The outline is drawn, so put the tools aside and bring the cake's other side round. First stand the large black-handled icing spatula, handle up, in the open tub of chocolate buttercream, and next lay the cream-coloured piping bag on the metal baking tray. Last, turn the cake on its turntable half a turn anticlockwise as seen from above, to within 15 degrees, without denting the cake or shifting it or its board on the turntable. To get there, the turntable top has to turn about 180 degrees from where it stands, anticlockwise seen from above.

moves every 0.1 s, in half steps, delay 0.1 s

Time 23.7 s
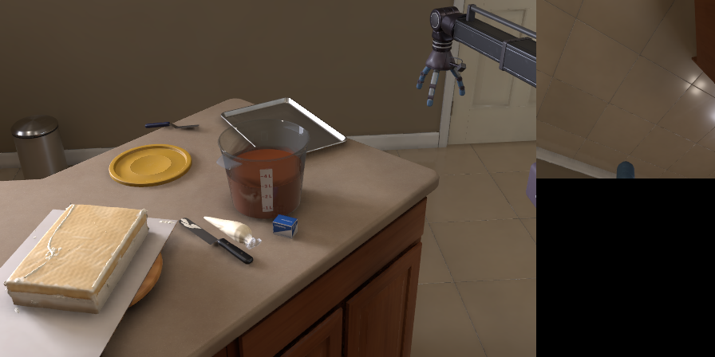C530 R629708732500600500400500497142t500418647i571541647m429541647e637646708

hold
R493500486506500502500t500506500i495497500m505497500
R479500463512498503500t500512500i490494500m510494500
R460498429522496507500i490494500m510494500
R442494401529492511500t500509499i491495499m509495499
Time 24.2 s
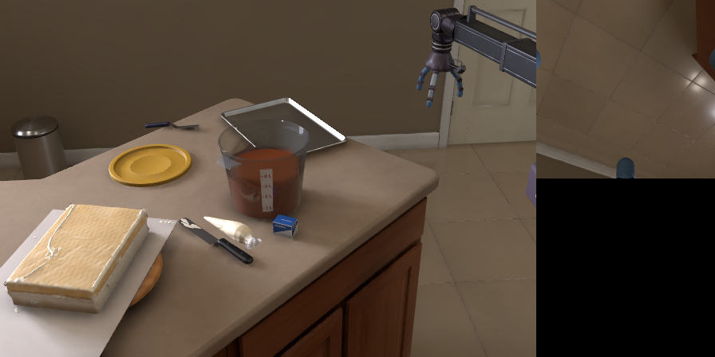C530 R626708727498600506400499496127t500428647i562536647m438536647e636646700

R432490383530490512500t500506500i491495500m509495500
R426488374529490514500t500506500i490495500m510495500
R426488374525490513500t500506500i490494500m510494500
R425488376520488513500t500507500i490494500m510494500
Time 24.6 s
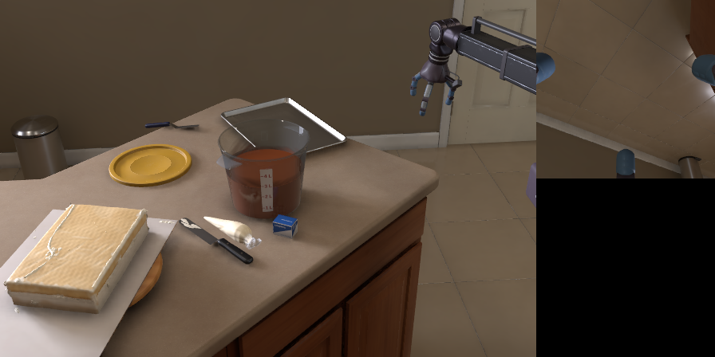C530 R615706707490597522401493490105t500436647i551530647m449530647e631646671

R424488378517488511500t500507500i490494500m510494500
R422490377514488511500t500508500i490494500m510494500
R422490377511486509500t500508500i490494500m510494500
R423492375509486508500t500509500i490494500m510494500
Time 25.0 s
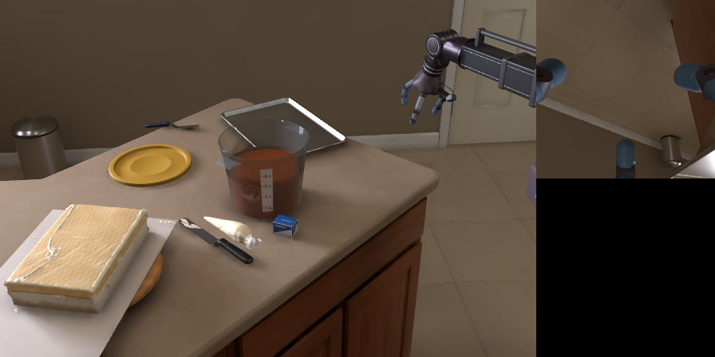C530 R602704687483594530402488482082t500445647i540523647m460523647e625646647

R425494376505484508500t500509500i489494500m511494500
R425494376503484507500t500509500i495497500m505497500
R427496377501484506500t500512500i495497500m505497500
R428496375501484506500t500512500m503498500
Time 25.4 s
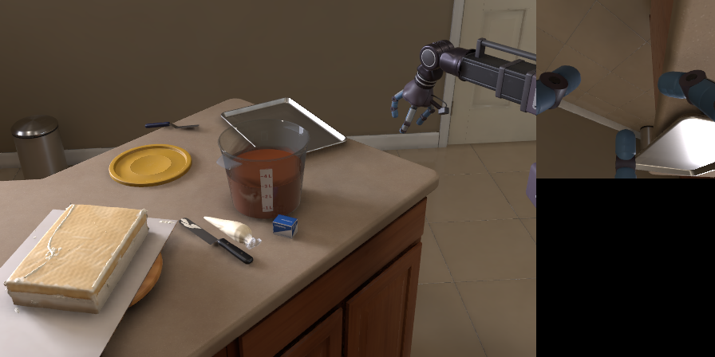C530 R589703666477592531405485473061t500457647i531518647m469518647e619646628

R429498374500482504500t500501499i497498499m503498499
R430498372500482504500t500508498i487492496m513492496
R432498373500482504500t500503500i499500500m501500500
R432498373500482504500t500508499i493496498m507496498
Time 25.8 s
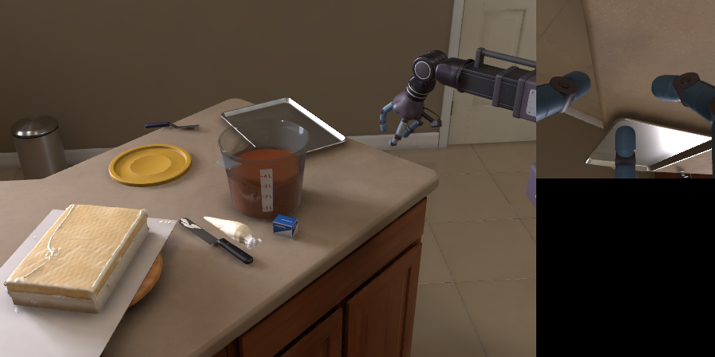C530 R577703645472592528409483463042t500466646i523513645m477513645e613646610

R432498373497480505500t500516495i485491493m515492493
R433498371497480505500t500500501i504502501m496502501
R432500373497480505500
R432498373498480503500
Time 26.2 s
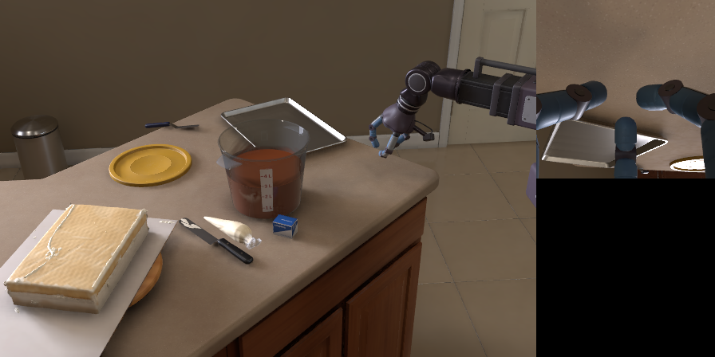C530 R566702623467591524413481454038t500470646i522513645m478513645e607646594

R430498375498480503500t500497501
R428498375498480503500
R427498377498480503500i501501500m499501500
R424498378497478505500
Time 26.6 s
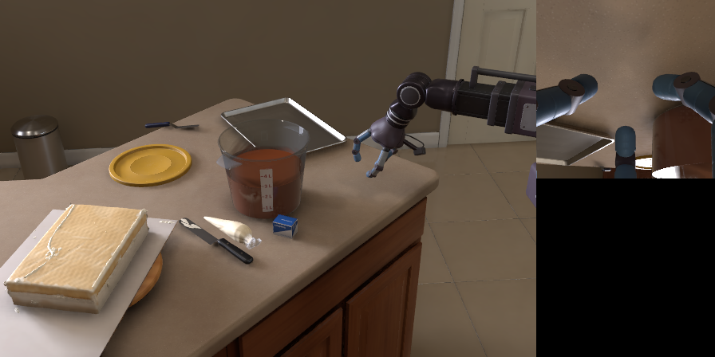C530 R554702602463591520420479444049t500467647i528516646m472516646e599646579

R423498379497480505500
R420498380497480505500
R417498381497480505500
R416498382497480505500
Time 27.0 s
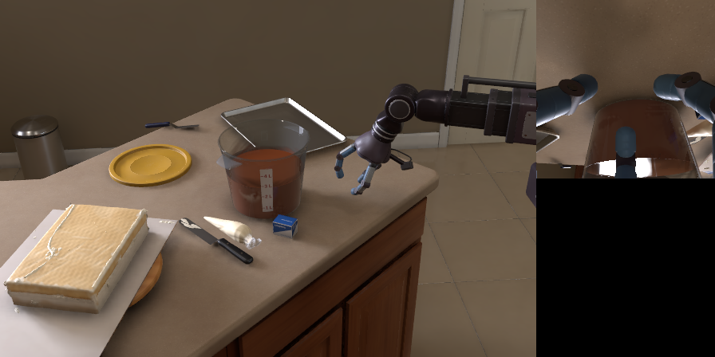C530 R540702582459590514427476436050t500467647i528516646m472516646e590646566

R414498386497482505500
R413496387497482505500
R407496389497484505500
R406496390496484502500
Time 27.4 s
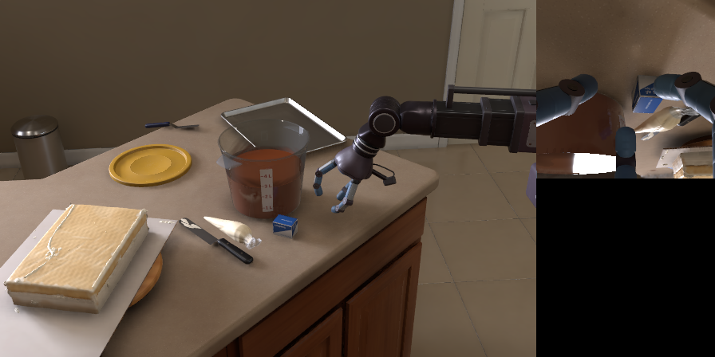C530 R526701562455589508435474429050t500467647i528516646m472516646e578647553

R400496396496486502500
R394498402496488502500
R386500415496492502500
R376502430496494500500
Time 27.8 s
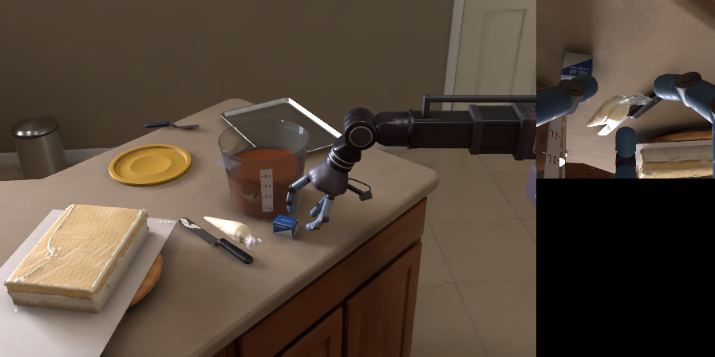C530 R509701545454589504440472425050t500467647i528516646m472516646e562646541

R368502458495500497500
R362504490494504494500
R376504516496508495500
R401504532496508495500
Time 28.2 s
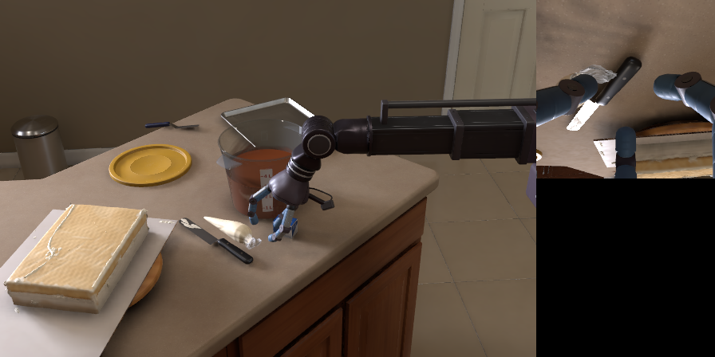C530 R486702541456590502438472427050t500467647i528516646m472516646e538646539

R438504529
R470502521498504499500
hold
hold
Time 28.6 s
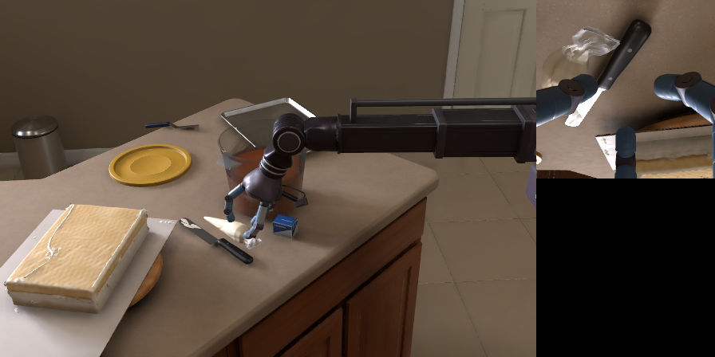C530 R478702544458591502436472429050t500467647i528516646m472516646e529647542

R500498500
hold
R498500499501500498500
R491506499504500490500
R479512499506500483500
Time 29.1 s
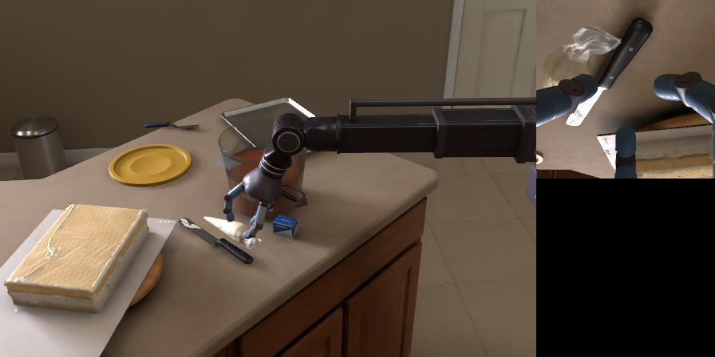C530 R478703544459591503435473429050t500467647i528516646m472516646e529647542

R466518497508502472500
R457520496510502466500
R460516496510502466500
R469512497508502472500
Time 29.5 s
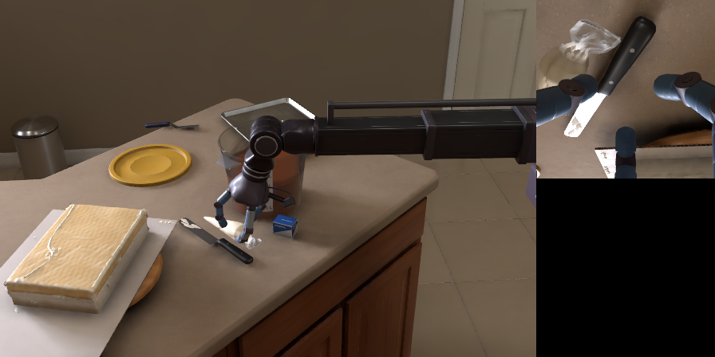C530 R473706544475596508431488428050t500467647i528516646m472516646e513646539

R484506499506502483500
hold
R500500500
hold
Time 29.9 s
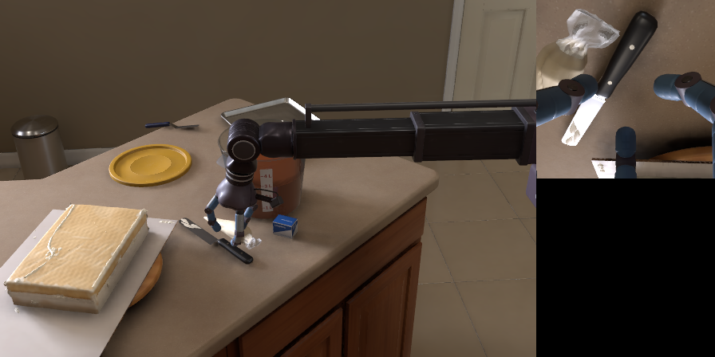C530 R471707544482598511430495429050t500467647i528516646m472516646e507646537

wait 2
R500506500
R500520500e501520503
R500538500e499538502
R499554502e498550503
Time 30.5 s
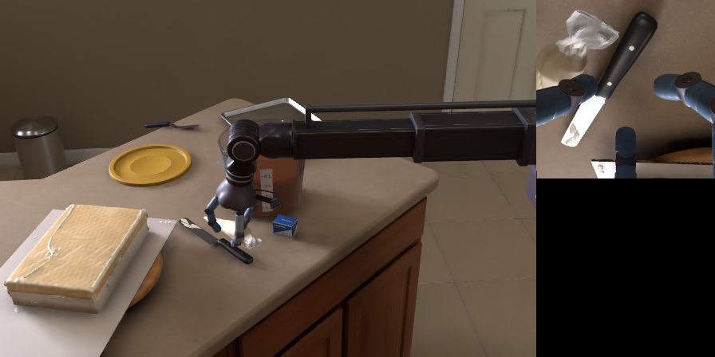C530 R471708544482598511430495429050t500467647i528516646m472516646e507649537

R499564502e498556503
R500562500e499558502
R500552500e502552501
Re503534499
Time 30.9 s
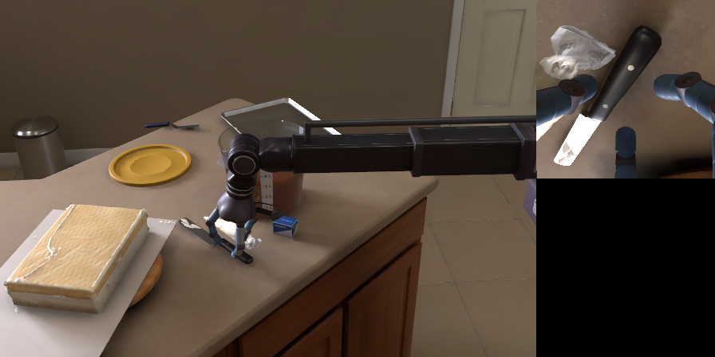C530 R471718544482598511430495429050t500467647i528516646m472516646e507659537

R502514501
hold
hold
R500500500
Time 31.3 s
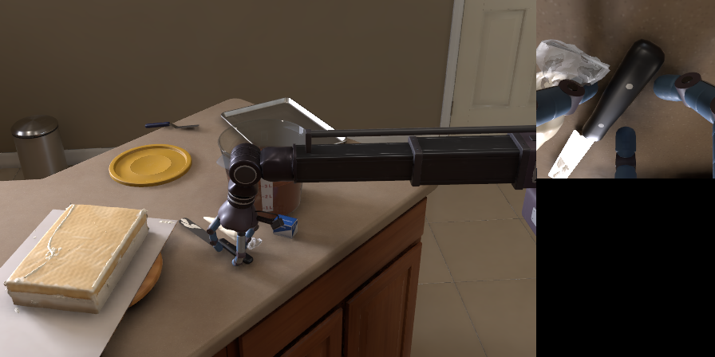C530 R471721544482598511430495429049t500467647i528517646m472516646e507661537

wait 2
Rt500513501i501500500m510494500
Rt500517498
Rt500519496i492494501
Rt500521493m505497500
Rt500520493m507494499
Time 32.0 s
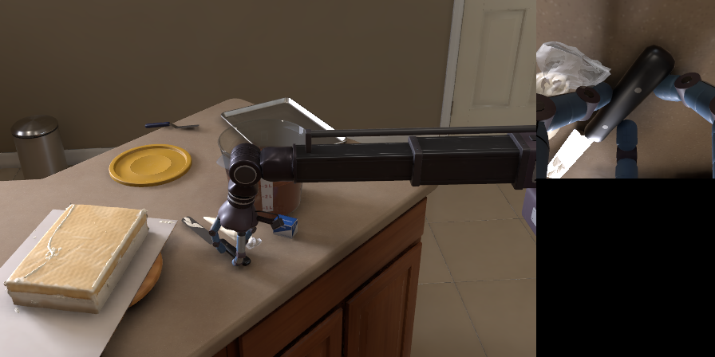C530 R471721544482598510430495429034t500481646i526516647m479515648e507661537

Rt500518494i495495500m509489497
Ri497494500m509484495
Rm509479493
Rm510479492
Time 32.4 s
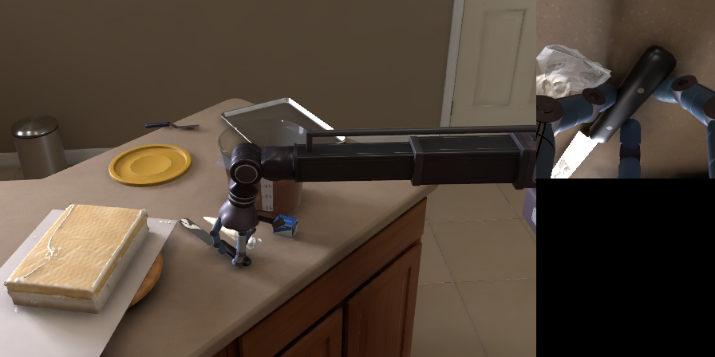C530 R471721544482598510430495428032t500483648i525517648m480515648e507661537

Ri498494500m510479492
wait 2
R496498502
R496492502e500490500
R496480502e500480500
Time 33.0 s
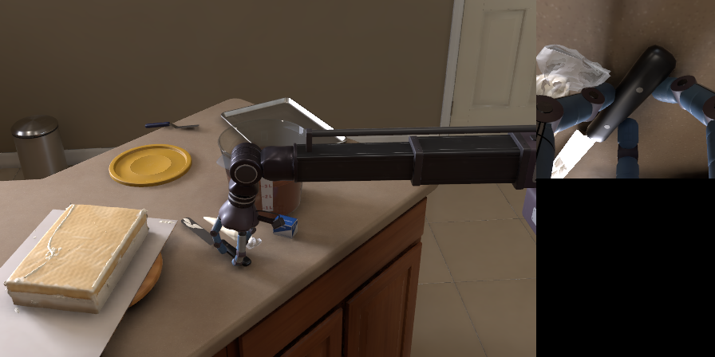C530 R471720544482598510430495428032t500482648i525517648m480514648e507660537

R497466501m502496498e500466500
R500452500m504494496e501454498
R500440500m505491495e504448498
R500430500i498492499m506485495e507444497
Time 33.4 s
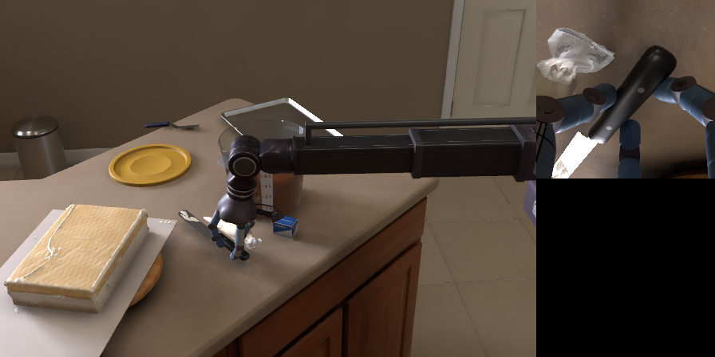C530 R471714544482598511430495429033t500484648i525518649m480517647e507654537

R502426501t500515493m508480493e507442497
R503428499m509479493e506442499
R500428500e503442499
R500430500e500442500
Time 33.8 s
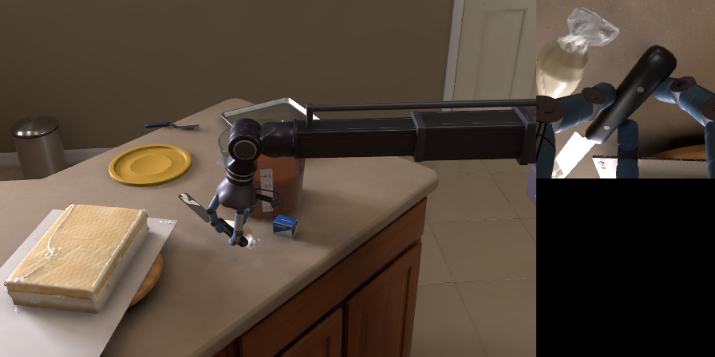C530 R471704544481598511430495429032t500482648i525518649m480513647e507644537

R500430500e500442500
R502426501e503442499
R500428500e503442499
R500428500e502442501
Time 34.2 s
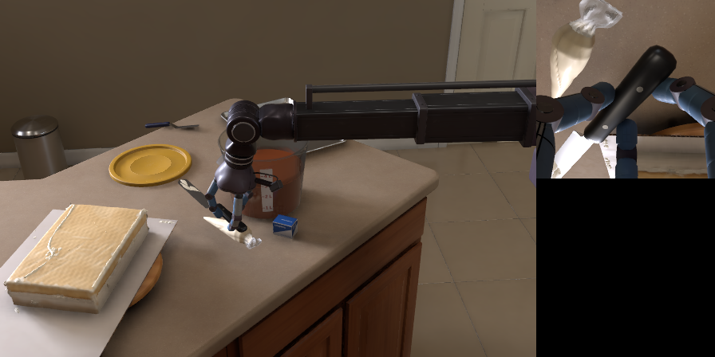C530 R471694544481598511430495429032t500482648i524518649m480513647e507634537

R500430500e500442500
R500428500e502442501
R502430501e502442501
R502430501e502442501
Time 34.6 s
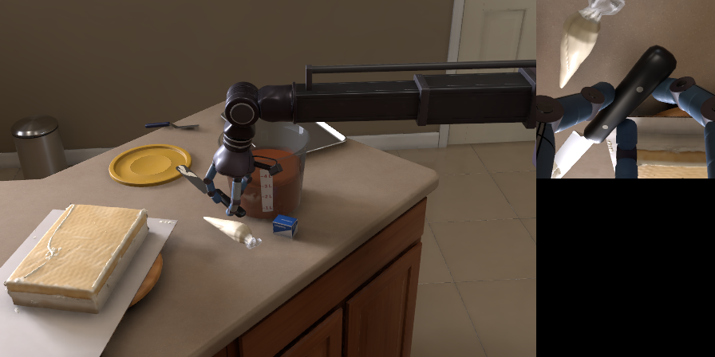C530 R470684544481598511430495429032t500482648i524518649m480513647e507624537

R502428501e503442499
R500428500e503442499
R500428500e503442499
R500430500e500442500
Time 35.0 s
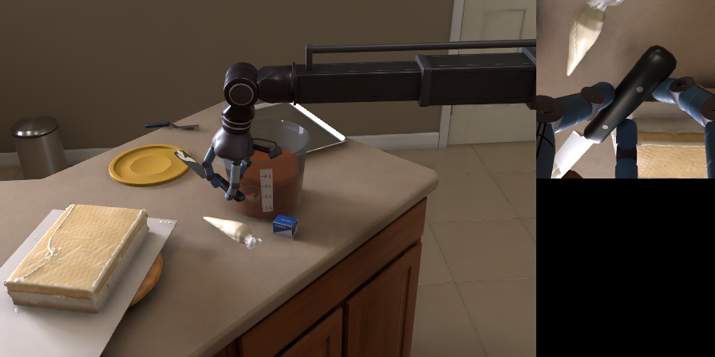C530 R471674544481598511430495429032t500482648i524518649m480513647e507614537

R500436500e499442502
R500446500e496446502
R500460500e496460502
R500478500
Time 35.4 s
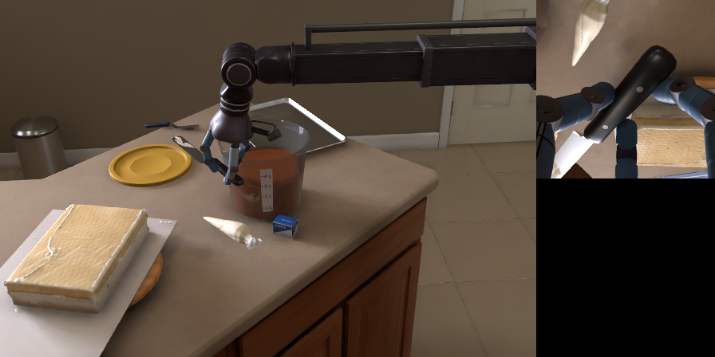C530 R471665544482598511430495429032t500482648i524518649m480513647e507604537

hold
hold
R502496508497510508500
R503494518495522516500
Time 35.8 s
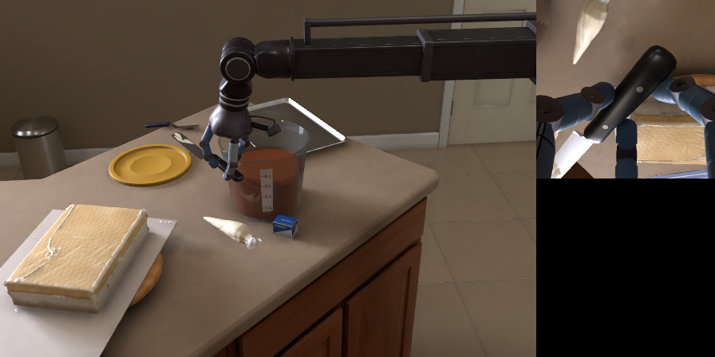C530 R470664544482598511430494429032t500482648i524518649m480513647e507604537

R504488531490538527500
R503484540487550532500
R501480546484556537500
R500476548480558539500
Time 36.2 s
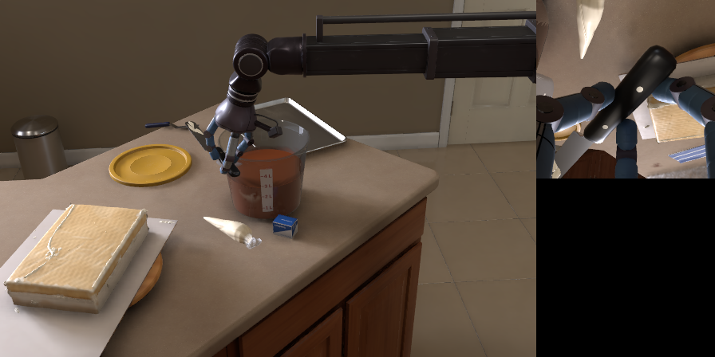C530 R470661550468594510416478450032t500482648i524518649m480513647e515603542

R501474550477558540500
R502472549475558539500
R501470550474558538500
R503468552471556538500
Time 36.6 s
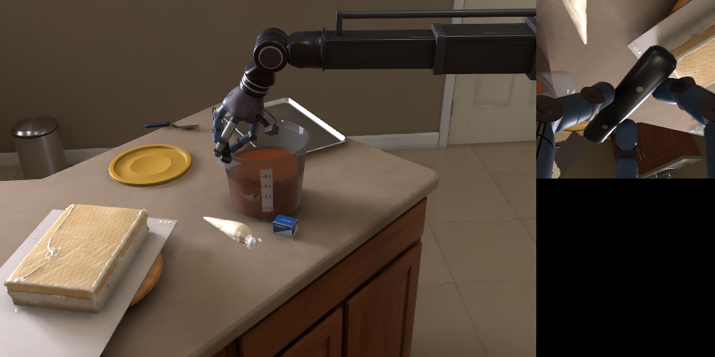C530 R470657558452587511413454484032t500482648i524518649m479513647e524603549

R502466553471554538500
R503464554468554539500
R502462556466552538500
R502462556464552538500
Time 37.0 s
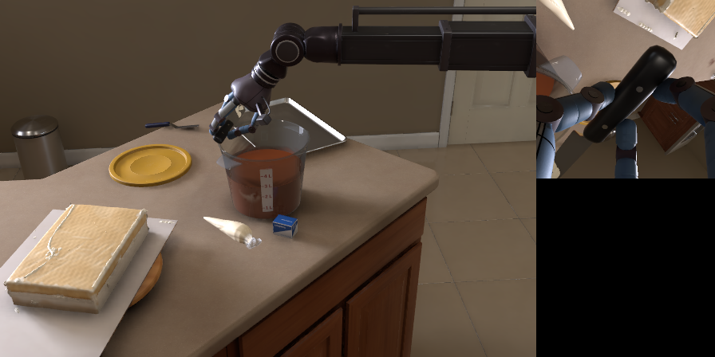C530 R470651567438577513426436520032t500482648i524518649m479513647e533603556

R501460558462550537500
R503458559461550539500
R503458559459548538500
R502456560458546540500
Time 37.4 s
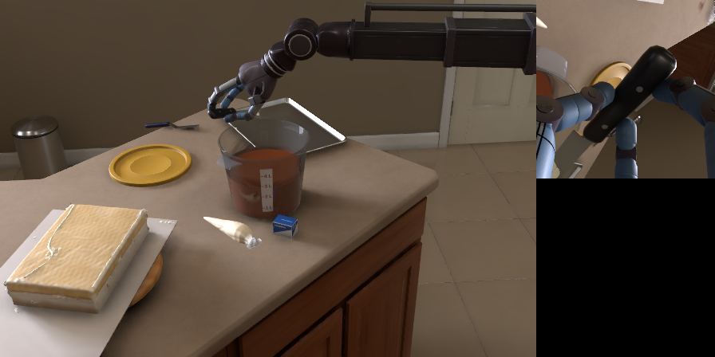C530 R469644577427566517451432554032t500482648i524518649m479512647e539603562

R502456563456544539500
R501456565455544540500
R502456568454542539500
R502454568454540539500
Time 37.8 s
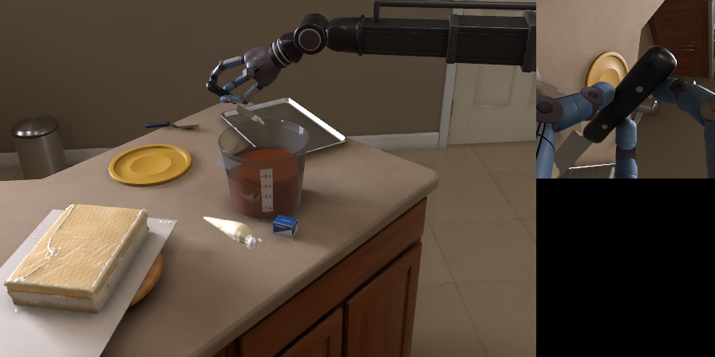C530 R469636588418553521483442579032t500482648i524518649m479512647e544604569

R504454569453538541500
R502454570451538540500
R504454571450536541500
R503456573451534540500
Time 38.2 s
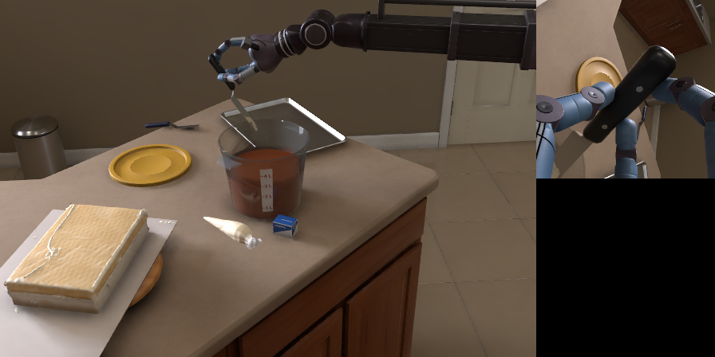C530 R469629600412540526513466593032t500482648i524518649m479512647e547604577

R502460563457526534500
R504468550467520526500
R502480530480512516500
hold
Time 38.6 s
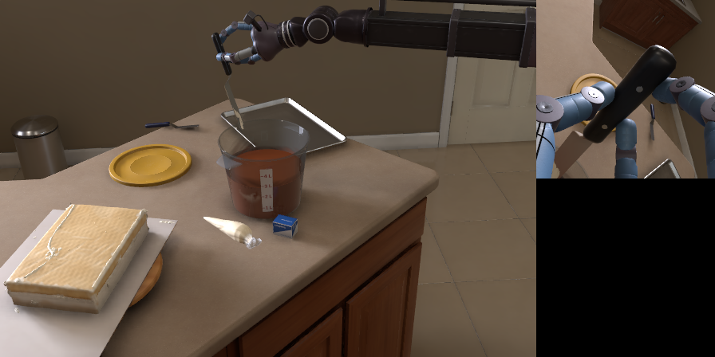C530 R469623609410532530529490595032t500482648i524518649m479512647e549603582

hold
hold
hold
R500502500
R500510500e500512500
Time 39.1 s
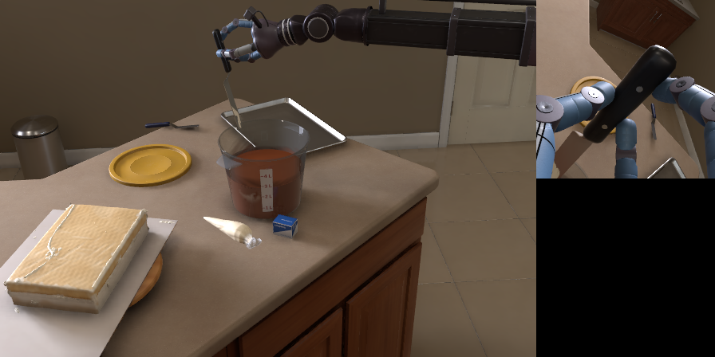C530 R469623610410531531530492595032t500482648i524518649m479512647e549603583

R500522500e500522500
R500534500e500536500
R500548500e500546500
R500560500e500554500
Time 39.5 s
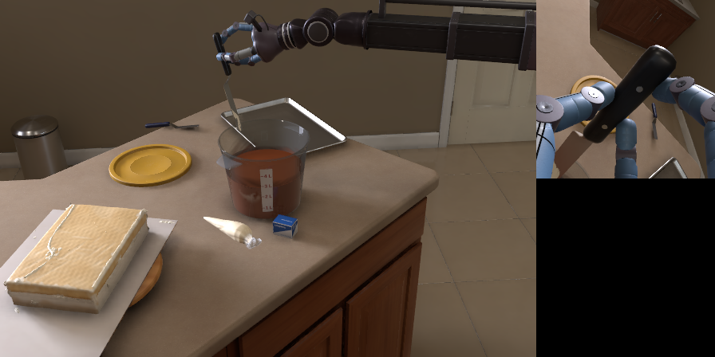C530 R469626610410531531530491595032t500482648i524518649m479512647e548608583

R502570501e497558501
R502570501e499558502
R503566499e500558500
R501564498e500558500
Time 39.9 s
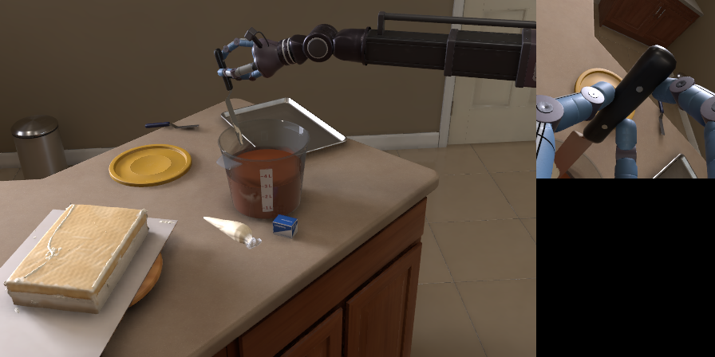C530 R469637610411533531530491595032t500482648i524518649m479512647e548618583

R501564498e500558500
R500562500e500558500
R500564500e499558502
R500564500e499558502
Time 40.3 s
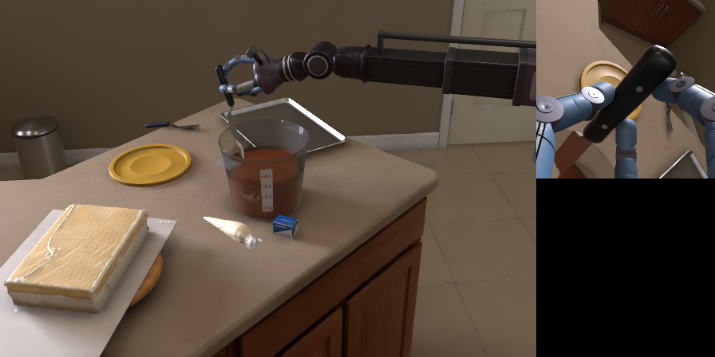C530 R470647609411533531529491595032t500482648i524518649m479512647e548628583

R500562500e500558500
R500564500e500558500
R502564501e500558500
R502564501e500558500
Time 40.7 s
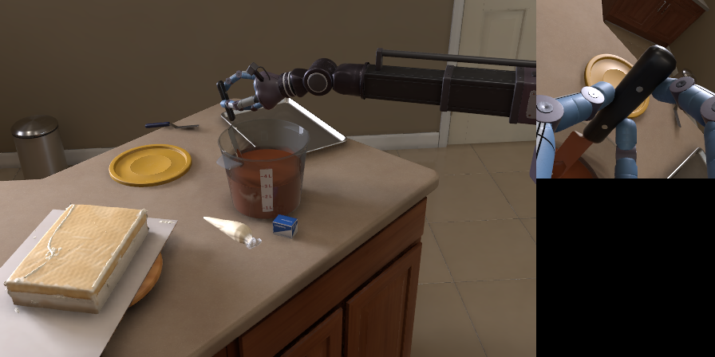C530 R469657609411533531529491595032t500482648i524518649m479512647e548638583

R502562501e500558500
R500562500e500558500
R500562500e500558500
R500558500e500558500
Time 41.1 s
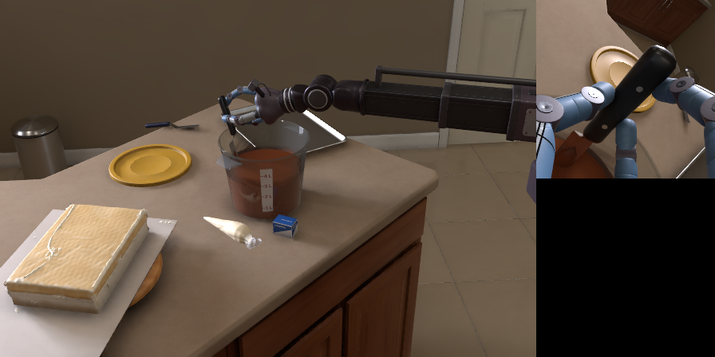C530 R470667610411533531530491595032t500482648i524518649m479512647e548648583

R500548500e503556499
R500534500e503540499
hold
hold
